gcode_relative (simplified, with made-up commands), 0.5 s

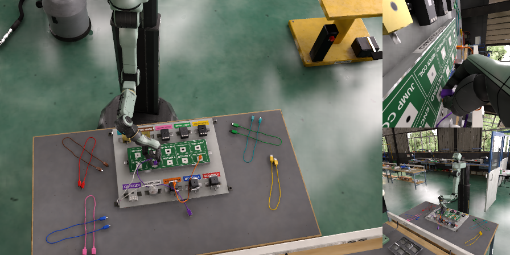R 580 189 856, 68 19 -71, -24 97 3, 0, tips 12 51 145, 20 79 152, 9 54 76, -14 51 68. Base. Camera 1405 310 2754, -49 3 -87, -9 99 8

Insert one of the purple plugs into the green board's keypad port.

G91 G1 X1.4 Y-0.9 Z-1.8
